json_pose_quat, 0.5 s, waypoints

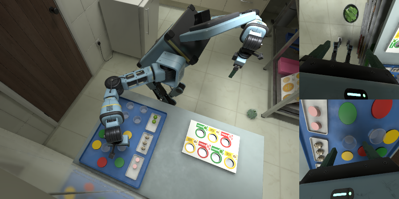R 48 -750 85, -1 0 -100, -84 -55 1, 80. L 431 -23 254, 0 0 -100, 0 -100 0, 110. Base. Camera 314 -857 1009, -26 43 -86, 86 51 0
{"right": {"position": [0.048, -0.750, 0.085], "rotation": [0.002, 0.880, -0.475, -0.004], "gripper": 0.080}, "left": {"position": [0.431, -0.023, 0.254], "rotation": [0.000, 1.000, 0.000, 0.000], "gripper": 0.110}, "base": [0.000, 0.000, 0.000]}

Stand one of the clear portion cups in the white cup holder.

{"right": {"position": [0.048, -0.749, 0.065], "rotation": [0.002, 0.880, -0.474, -0.003], "gripper": 0.065}}
